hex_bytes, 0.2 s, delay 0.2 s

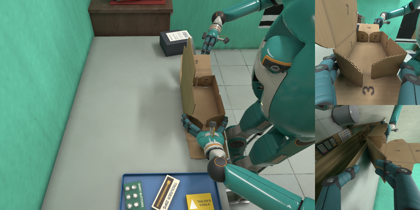R 226 647 859, -36 38 -85, -14 -92 -36, 35, tips 0 -27 146, 12 25 146, -12 25 146. L 176 664 505, -3 25 97, 100 2 2, 126, tips 0 83 142, 12 -74 146, -12 -74 146. Base. Camera 1500, 0 76 65, 100 0 0

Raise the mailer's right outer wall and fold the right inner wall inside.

81781184A800800800B90800800800800800800800800800800800800800800800024800800800800800800800800800800800800
